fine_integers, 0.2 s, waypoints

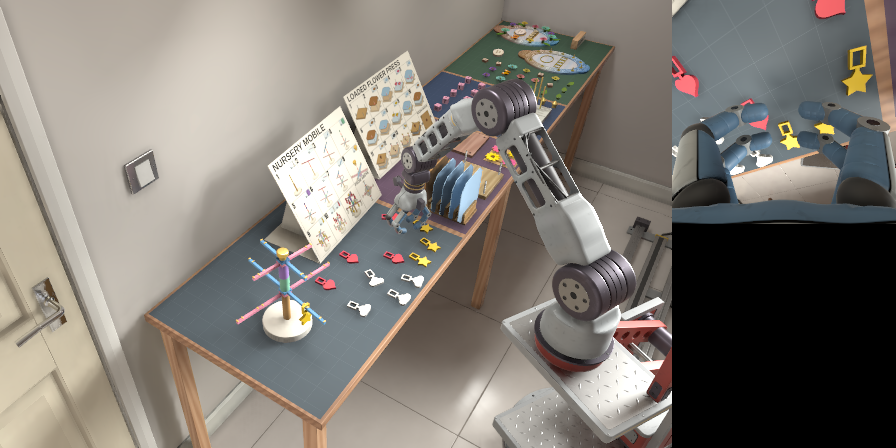R 346 -591 856, 7 -2 -100, -100 -7 -7, 29, tips 18 -23 130, 18 22 131, -18 22 130, -18 -22 130. Base. Camera 1164 559 2047, -34 -68 -64, -89 45 0
34630,-59131,85640,-22765,21180,-1005,2940,1802,-2294,13004,1842,2246,13098,-1842,2223,13023,-1842,-2185,13024,0,0,0

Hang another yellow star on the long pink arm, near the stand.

29890,-57740,83181,-23593,19035,1685,2960,1802,-2289,13004,1842,2254,13090,-1842,2230,13015,-1842,-2172,13025,-11,14,3
